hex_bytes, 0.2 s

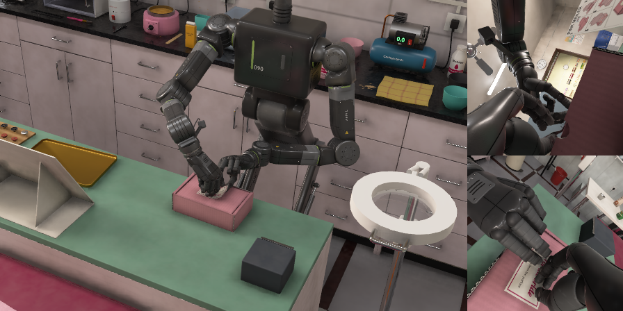R -27 1123 1526, -9 100 4, 89 10 -45, 3, tips 15 38 124, 24 56 125, 6 56 125, -10 40 66, -22 39 59. L 26 1116 1546, -23 40 -89, 64 75 17, 13, tips 18 -32 124, 23 -61 126, 7 -60 125, -10 -42 58, -22 -40 54. Camera 2005, 3 54 84, 100 -5 0

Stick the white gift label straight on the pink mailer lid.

800801800800800800EBE8008008008008008008008008008008008008008008007E78057EB800800800C4C7E78418038027F07FF8007D4800801806811800800800
